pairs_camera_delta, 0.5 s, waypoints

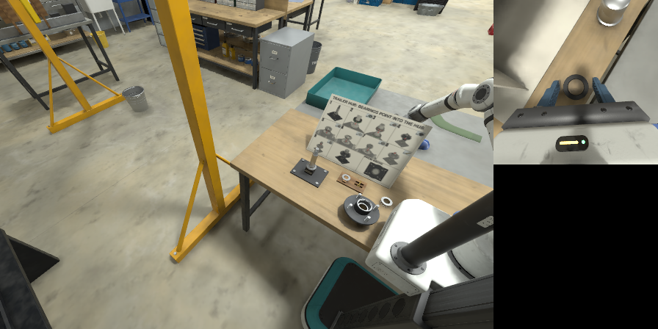R 702 -117 1121, -50 55 67, 5 -75 66, 64. Base. Camera 793, -1 -66 -75

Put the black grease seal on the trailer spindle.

position x=+0 y=+1 z=+1 rotation rx=+0.0 ry=+0.3 rz=-0.4 grip=-25 | base forward=+0 left=+0 turn_left=+0.0
